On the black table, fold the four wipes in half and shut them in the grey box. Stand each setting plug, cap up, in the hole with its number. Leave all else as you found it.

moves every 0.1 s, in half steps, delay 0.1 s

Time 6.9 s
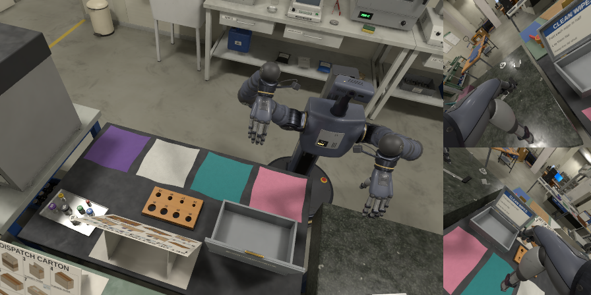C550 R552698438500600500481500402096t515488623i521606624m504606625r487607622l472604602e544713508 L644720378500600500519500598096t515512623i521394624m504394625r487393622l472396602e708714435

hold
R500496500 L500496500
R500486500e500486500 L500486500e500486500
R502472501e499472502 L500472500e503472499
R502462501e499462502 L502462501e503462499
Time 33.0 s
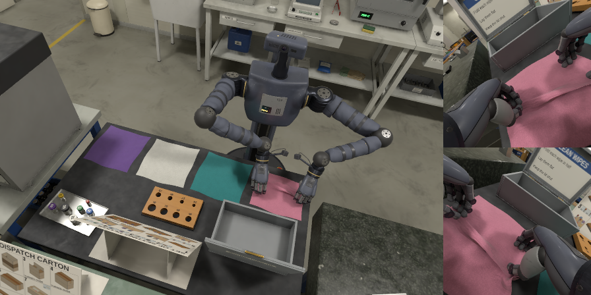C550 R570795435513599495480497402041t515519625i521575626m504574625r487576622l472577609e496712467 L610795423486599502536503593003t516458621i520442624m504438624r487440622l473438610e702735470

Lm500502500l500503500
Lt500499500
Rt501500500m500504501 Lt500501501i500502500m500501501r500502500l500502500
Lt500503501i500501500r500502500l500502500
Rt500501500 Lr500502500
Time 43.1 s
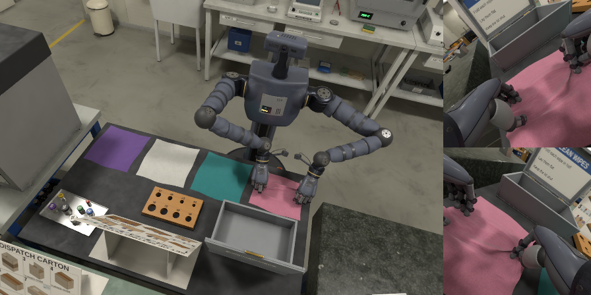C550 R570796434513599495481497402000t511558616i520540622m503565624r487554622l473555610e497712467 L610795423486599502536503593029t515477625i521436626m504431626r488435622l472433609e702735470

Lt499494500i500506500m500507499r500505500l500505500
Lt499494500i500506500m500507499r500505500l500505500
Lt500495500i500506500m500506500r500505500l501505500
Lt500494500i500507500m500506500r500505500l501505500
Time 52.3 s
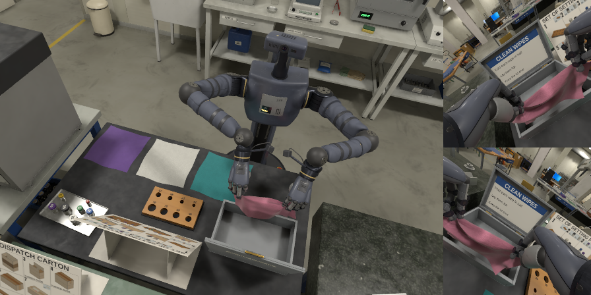C550 R537742396512599491479494402000t511558616i520540622m503565624r487553622l473555610e480694483 L578742383484599499536506593000t516460625i522448626m506447626r488453622l472451609e665714444

hold
hold
hold
hold
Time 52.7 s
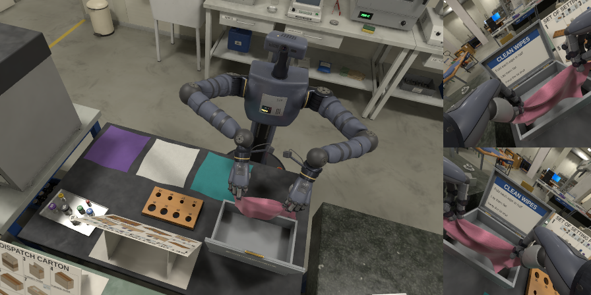C550 R537742395512599490479493402000t511558616i520540622m503565624r487553622l473555610e480694483 L578742383484599499536507593000t516460625i522448626m506447626r488453622l472451609e664714444

R498508499 L500508500
R498516499 L500516500
R501524498 L499524497
R501530498 L499528497
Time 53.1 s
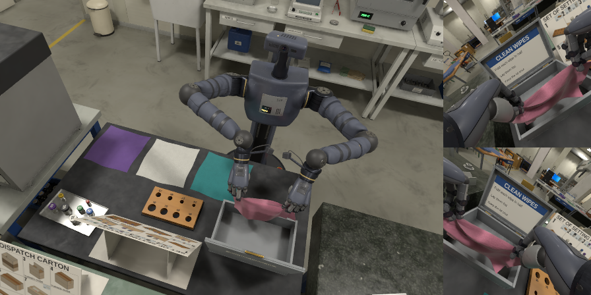C550 R537744395512599490479493402000t511558616i520540622m503565624r487553622l473555610e480695482 L578744382484599499536507593000t516460625i522448626m506447626r488453622l472451609e664715444

R500532500 L500532500
R500530500497500501500 L500530500499500502500
R500528500 L500528500
R500530500 L500530500
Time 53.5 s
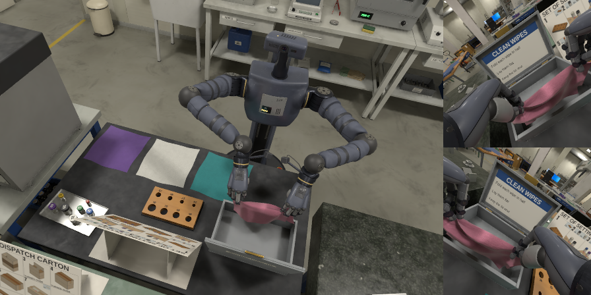C550 R537751394512599489479492403000t511558616i520540622m503565624r487553622l473555610e480698481 L578751382484599498536507593000t516460625i522448626m506447626r488453622l472451609e665718444

R500530500 L498530499498500499500
R500530500 L498530499e503506502
R498526499e502506497 L500524500
R500518500e502500497 L502518501
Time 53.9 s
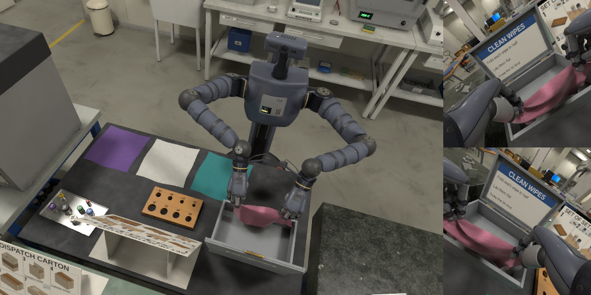C550 R537758394512599489479492403000t511558616i520540622m503565624r487553622l473555610e479701481 L578758382484599498536508593000t516460625i522448626m506447626r488453622l472451609e666721444

R502506501 L500510500
hold
R498500499
hold
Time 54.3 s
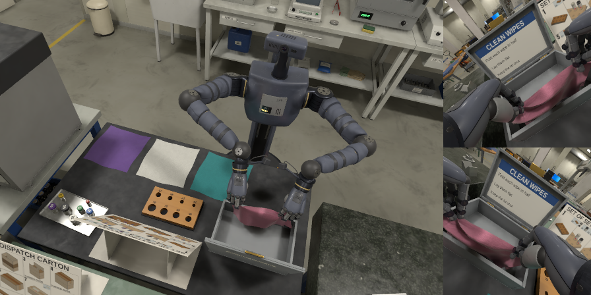C550 R537760394512599489479492403000t511558616i520540622m503565624r487553622l473555610e479701480 L578760382484599498536508593000t516460625i522448626m506447626r488453622l472451609e666721444

hold
hold
hold
hold
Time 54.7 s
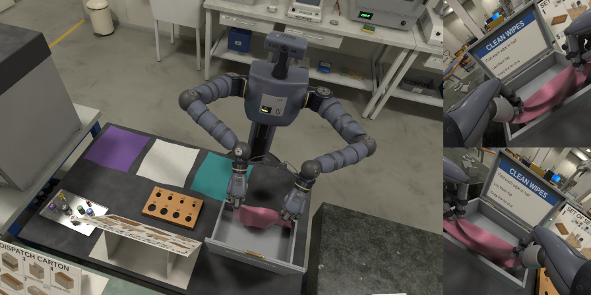C550 R537760394512599489479492403000t511558616i520540622m503565624r487553622l473555610e479701480 L578760382484599498536508593000t516460625i522448626m506447626r488453622l472451609e666721444

hold
hold
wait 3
R499502497497502501500 L499502497499500502500
R498506492 L498506492
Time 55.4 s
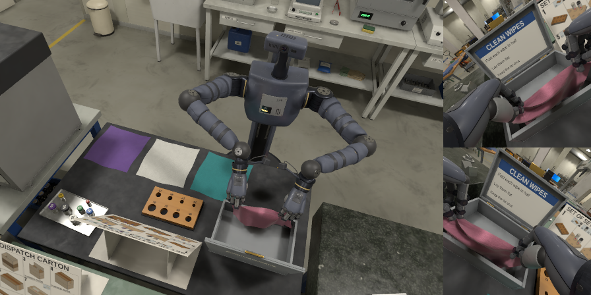C550 R537760394512599489479492403000t511558616i520540622m503565624r487553622l473555610e479701480 L578760382484599498536508593000t516460625i522448626m506447626r488453622l472451609e666721444

R497510489 L497510489497500501500
R495512485 L496512486
R496514484497500501500 L495514485
R494516483 L494516483497498501500
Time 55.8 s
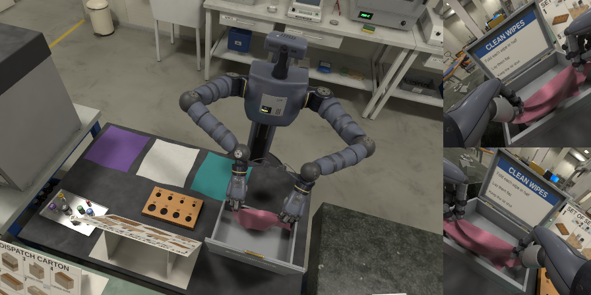C550 R536761392511599488478491403000t511558616i520540622m503565624r487553622l473555610e480702479 L577761379483599496536510593000t516460625i522448626m506447626r488453622l472451609e665723443

R495516481497500501500 L495518481
R493518480497500501500 L494518478497500501500
R493520480497500501500 L494518478497500501500
R493520480496500500500 L493520480496500502500
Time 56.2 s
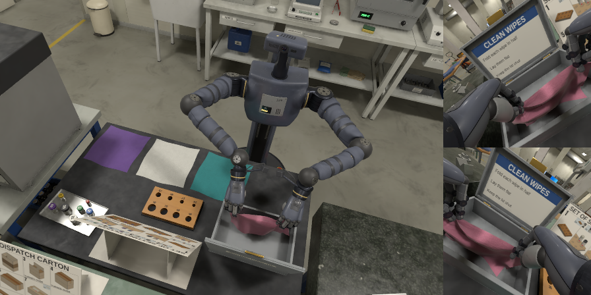C550 R535765387511598486478489403000t511559616i520540622m503565624r487553622l473555610e481705477 L576765375483598495535511593000t516460625i522448626m506447626r488453622l472451609e662725442

R493520480 L493520480
R493520480497502501500 L495520481497500501500
R495520481497502501500 L494520483497498501500
R495522481497500501500 L495520481497498501500
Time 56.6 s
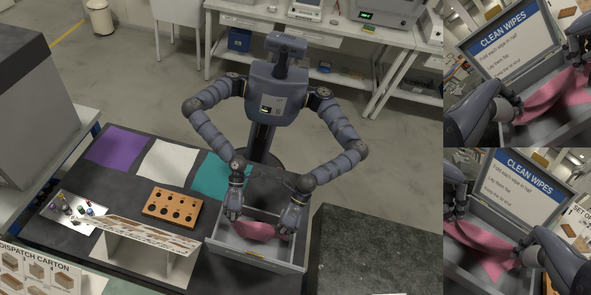C550 R534770383511598484478486403000t511559616i520540622m503565624r487553622l473555610e483709475 L575770370482598493535513593000t516460625i522447626m506447626r488453622l472451609e660728441

R493520480497500501500 L493520480497500501500
R492520482497500501500 L492522482497500501500
R494520483497500501500 L495522481497500501500
R495520481497500501500 L495520481497500501500m499513493
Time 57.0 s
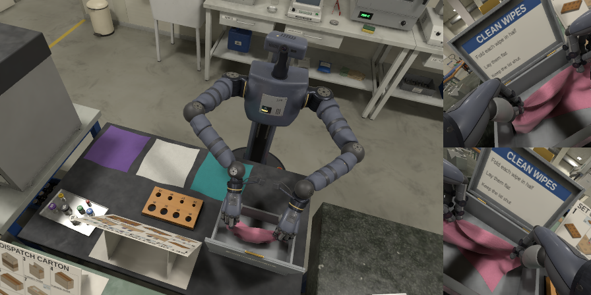C550 R532774378510598482478485404000t511559616i520540622m503565624r487553622l473555610e484712473 L573774366482598491535515593000t516460625i522447626m506447626r488453622l472451609e656731441

R495522481497502501500 L495520481496500502500
R495522481496502500500t509521485 L495522481
R495520481 L494522483497500501500t506454471i496530484
R494520483497500501500 L494520483497498501500t506454472
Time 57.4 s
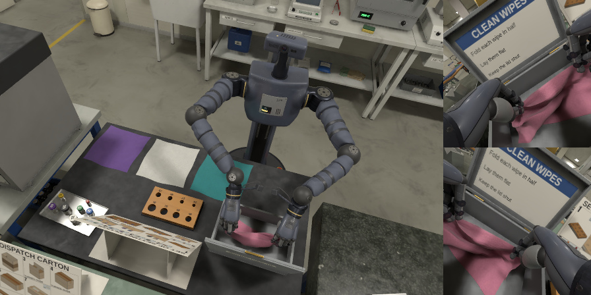C550 R531779374510597480477482404000t511559616i520540622m503565624r487553622l473555610e487716471 L572779362481597489534517592000t515460625i522447626m501449625r488453622l472451609e653734440

R494520483497500501500 L495520481497498501500
R494522483497500501500 L494520483496500502500
R495522481497500501500 L492520482
R495520481497500501500 L495520481497500501500
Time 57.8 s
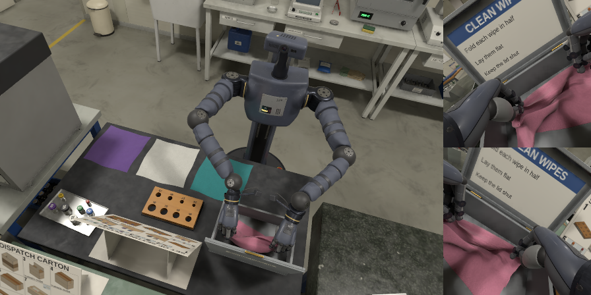C550 R530784370510597478477481405000t511559616i520540621m503565624r487553622l473555610e489720470 L571784357480597487534520592000t516459625i522447626m501449625r488453622l472451609e649737440

R494520483 L494520483
R493518484 L496520484
R495516485 L495516485
R496514486 L496514486
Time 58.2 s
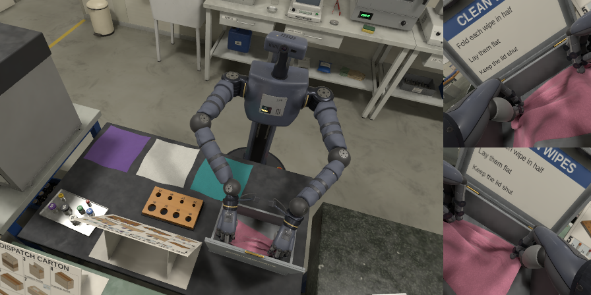C550 R528788366509597477477480405000t511559616i520540621m503565624r487553622l473555610e492723468 L569789353479597486534521592000t516459625i522447626m501449625r488453622l472451609e644739440

R497512489 L496512491
R495512488 L498512492
hold
L499504495
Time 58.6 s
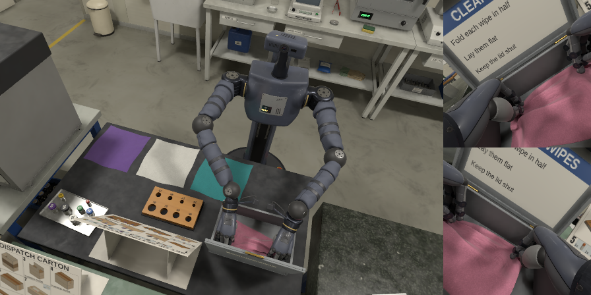C550 R528790364509597476477478405000t511558616i520540621m503565624r487553622l473555610e494726467 L569791351479597486534521592000t516459625i522447626m501449625r488453622l472451609e640741440

hold
hold
Lt506454471
R498502499 L500502500
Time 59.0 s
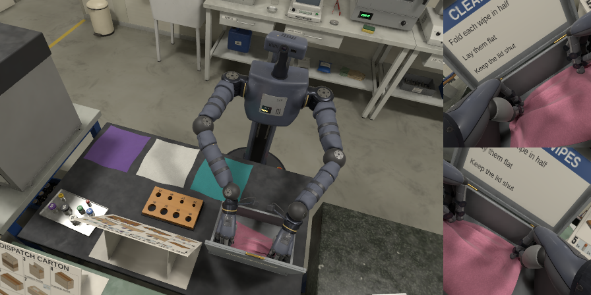C550 R528791363509597476478479405000t511558616i520540621m503565624r487553622l473555610e494726467 L569791351479597486534521592000t516459625i522447626m501449625r488453622l472451609e640741440

hold
Rt509521486i497485491 Lt506455472
R503500499t507510494i499493496m501495498r500503500l499503500 L497500501t504467482i497520490m503506496r499495500l499495501
R505498499t505487504i501510502m501499500r500510500l500506500 L492500502t501493495i499501497m502495499r499485501l499488501
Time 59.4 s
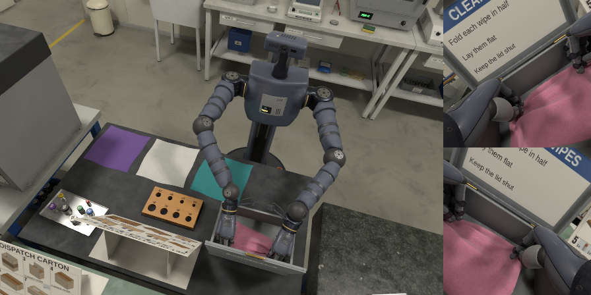C550 R528791363509597477478479405000t511558616i520540622m503565624r487553622l473555610e495726467 L569791351479597486534521592000t516459625i522447626m501449625r488453622l472451609e640741440

R505498499t504470508i501519503m501502501r501508499l500509500 Lt499512499i499488499m502486500r499483500l500482500
R503498499t504468508i501522504m500503502r500510500 Lt499516500i499483500m501485500r501489500
Rt504475506i500518503r500507500l500508500 Lt499518502i499486500m501488501r501492499l501494499
Ri500512502l500506500 Lt500508501i499495500m501489501l501496499
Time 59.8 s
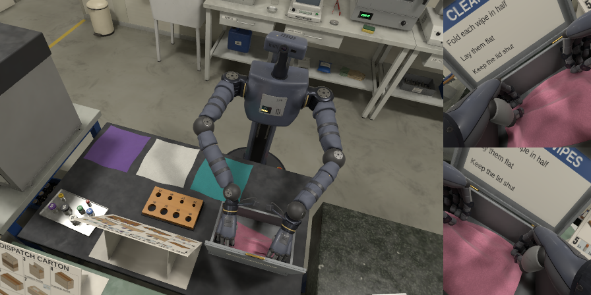C550 R529791363509597477477479405009t513537623i521555624m504566625r488562621l473564610e495726467 L568791351480597486534520592014t515467624i521437626m504439624r487437622l472434610e640741440

Ri500506500 Lt500501500m501491501
L499496497i500502500
Lm500494501
hold
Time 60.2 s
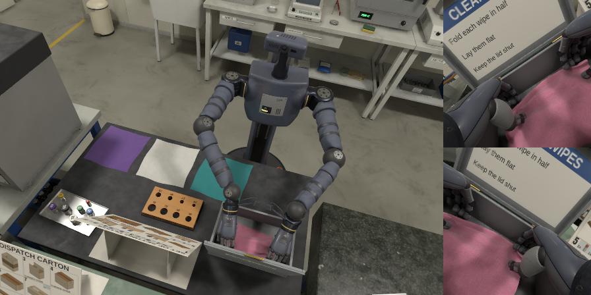C550 R529791363509597477477479405026t515526624i521567625m504567626r488567621l473569610e495726467 L568792351479597486533521592027t515474624i520432626m505431625r487433621l473431609e640741440

Lm500497501
Lm500499500
Lm500501500
hold
R500492500 L500492500m499502500
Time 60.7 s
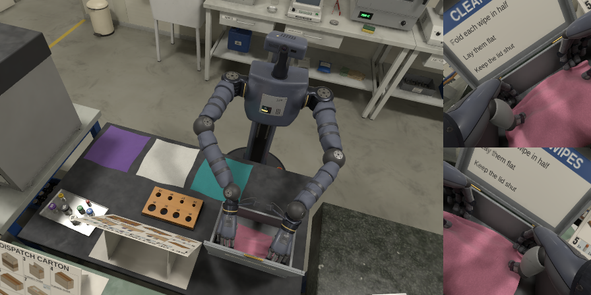C550 R529791363509597477477479405026t515526624i521567625m504567626r488568621l473569610e495726467 L568791351479597486534521592028t515474624i521433625m505429626r487432621l473430609e639741440

R500484500 L500484500503500499500m499503500
R500474500 L502474501
R501468503503500499500 L501468503m500502500e505476496
R501462503504500500500 L502462501503500499500
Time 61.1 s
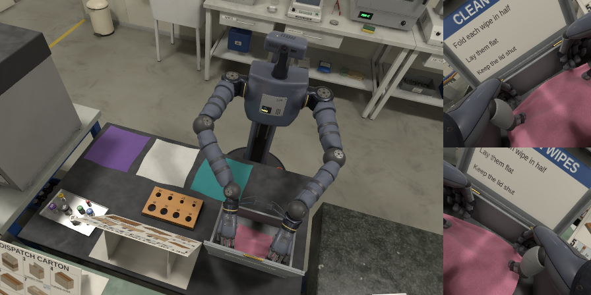C550 R529788363509597477477479405026t515526624i521567625m504567626r488568621l473569610e495724467 L568788351480597487534520592027t515474624i521433625m504432626r487432621l473430609e639739439

R501462503503500499500 L499462502504500498500
R501464503504500498500 L498464503
R499464502 L500464504503502499500
R501464505504498500500 L503464506505502499500
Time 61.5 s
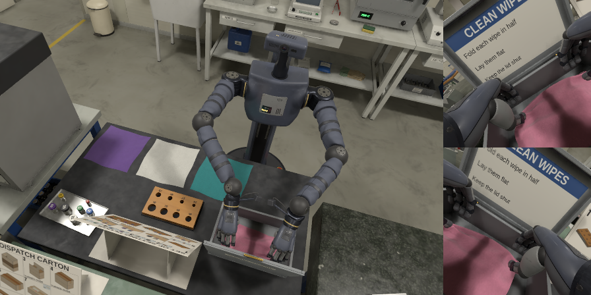C550 R529780363510597480477482404026t515526624i521567625m504567626r488568621l473569610e494720467 L568780352481597488534518592026t515474624i521433625m504433626r487432621l473430609e640734439

R503466511504498500500 L504464509
R504464514504500500500 L506466513504500498500
R503468518505500499500 L507466516504500498500
R504466521 L508468518504500498500
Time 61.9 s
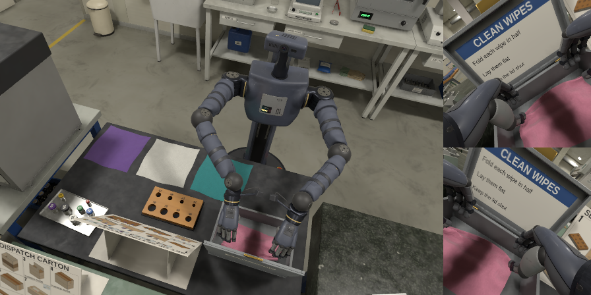C550 R529772365510598483478485404026t515526624i521567625m504567626r488568621l473569610e493715468 L569772354482598492535514593026t515474624i521433625m504433626r487432621l473430609e642730439

R505468524505498499500 L510470522505500499500
R506470525 L509470524505502499500
R505472526504500500500 L511472525
R505476524504500500500 L507476523503500499500
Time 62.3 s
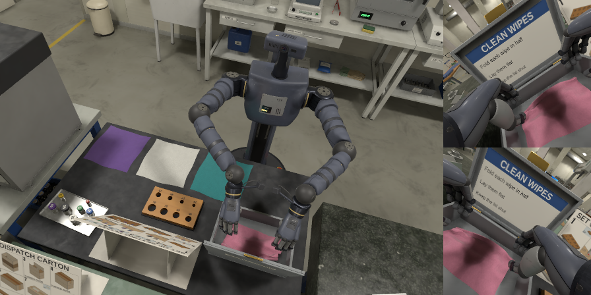C550 R530765370511598486479489403026t515526624i521567625m504567626r488568621l473569610e490711471 L571765358483598495535511593026t515474624i521433625m504433626r487432621l473430609e646726439

R505482519504500498500 L508482518504500498500
R501492510 L503490511
R499498502
L501500498502500501500
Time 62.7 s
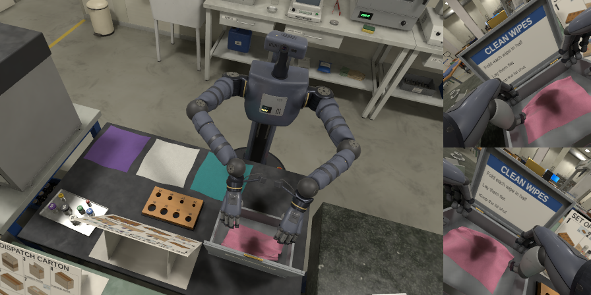C550 R531761374512599488478491403026t515526624i521567625m504567626r488568621l473569610e488708472 L572761362484599497536509593026t515474624i521433625m504433626r487432621l473430609e649724439

Re500502500 Le502494501
hold
hold
R497496512i500501500m500501500r500501500l500501500e493488508 L497498512t500501500i500499500r500499500l500499500
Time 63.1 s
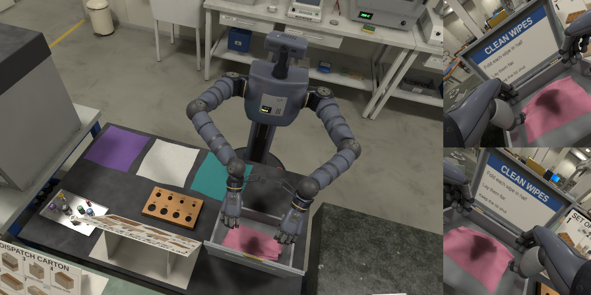C550 R531761374512599488478491403026t515526624i521567625m504567626r488568621l473569610e488708472 L572762362484599497536508593026t515474624i521433625m504433626r487432621l473430609e649724439

R494494526502498501500t500499500i500502500m500502500r500502500l500502500 L494496526t500502500i500498500m500498500r500498500l500498500
R493492540503498499500 L494492538503500499500
R492492546t500497500i500502500m500502500r500502500l500503500 L493490547t500502500i500498500m500497500r500498500l500498500
R488494553504500498500t500498500r500502500 L489492554503500499500r500498500
